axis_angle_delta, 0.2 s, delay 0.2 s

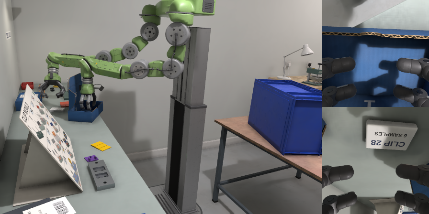R 671 -234 86, 11 57 -82, -98 19 0, 46, tips 19 -31 130, 18 31 131, -18 31 131, -18 -31 131. L 483 -90 47, 0 1 -100, 44 90 0, 45, tips 19 31 131, 18 -30 130, -18 -31 131, -18 30 131. Base. Camera 683 1350 505, -40 -87 -29, -92 40 5

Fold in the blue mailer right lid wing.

right position: -0.1 0.1 0.1; thumb: 0.0 0.0 0.0; index: 0.0 0.0 0.0; middle: 0.0 0.0 0.0; ring: 0.0 0.0 0.0
left position: -0.2 0.1 0.0; rotation: -0.03 -0.21 0.98 0.1; gripper: 4.5; thumb: 0.0 -0.1 0.0; index: 0.0 -0.1 0.0; middle: 0.0 0.0 0.0; ring: 0.0 0.0 0.0
base: 0.0 0.0 0.0
